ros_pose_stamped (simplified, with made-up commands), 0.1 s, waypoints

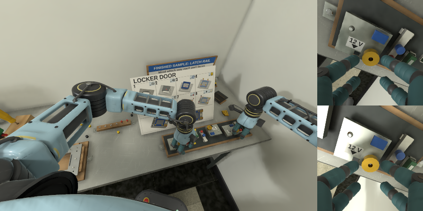R 505 -301 60, -10 -14 -98, 81 -59 0, 30, tips 19 -23 131, 19 23 131, -19 23 131, -19 -23 131. L 364 -39 62, -11 -14 -98, 81 -59 0, 30, tips 18 23 131, 19 -23 131, -19 -23 131, -19 23 131. Base. Camera 129 18 615, 61 16 -77, 25 -97 0
right_pose: {position: {x: 0.5050, y: -0.3007, z: 0.0604}, orientation: {x: 0.888, y: 0.452, z: -0.078, w: 0.040}}
right_gripper: {position: 0.0301}
right_thumb: {thumb_x: 0.0186, thumb_y: -0.0234, thumb_z: 0.1310}
right_index: {index_x: 0.0186, index_y: 0.0228, index_z: 0.1308}
right_middle: {middle_x: -0.0186, middle_y: 0.0234, middle_z: 0.1311}
right_ring: {ring_x: -0.0186, ring_y: -0.0228, ring_z: 0.1309}
left_pose: {position: {x: 0.3643, y: -0.0389, z: 0.0620}, orientation: {x: 0.888, y: 0.451, z: -0.079, w: 0.038}}
left_gripper: {position: 0.0296}
left_thumb: {thumb_x: 0.0184, thumb_y: 0.0229, thumb_z: 0.1312}
left_index: {index_x: 0.0186, index_y: -0.0230, index_z: 0.1311}
left_middle: {middle_x: -0.0186, middle_y: -0.0230, middle_z: 0.1310}
left_ring: {ring_x: -0.0186, ring_y: 0.0230, ring_z: 0.1309}
base: {forward: 0.0000, left: 0.0000, turn_left: 0.000}

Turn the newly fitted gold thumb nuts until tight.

right_pose: {position: {x: 0.5048, y: -0.3002, z: 0.0603}, orientation: {x: 0.888, y: 0.451, z: -0.079, w: 0.039}}
right_gripper: {position: 0.0206}
right_thumb: {thumb_x: 0.0186, thumb_y: -0.0184, thumb_z: 0.1310}
right_index: {index_x: 0.0186, index_y: 0.0189, index_z: 0.1308}
right_middle: {middle_x: -0.0186, middle_y: 0.0184, middle_z: 0.1311}
right_ring: {ring_x: -0.0186, ring_y: -0.0178, ring_z: 0.1309}
left_pose: {position: {x: 0.3640, y: -0.0389, z: 0.0621}, orientation: {x: 0.889, y: 0.450, z: -0.080, w: 0.040}}
left_gripper: {position: 0.0192}
left_thumb: {thumb_x: 0.0184, thumb_y: 0.0179, thumb_z: 0.1312}
left_index: {index_x: 0.0186, index_y: -0.0180, index_z: 0.1311}
left_middle: {middle_x: -0.0186, middle_y: -0.0180, middle_z: 0.1310}
left_ring: {ring_x: -0.0186, ring_y: 0.0180, ring_z: 0.1309}
base: {forward: -0.0003, left: -0.0001, turn_left: 0.000}
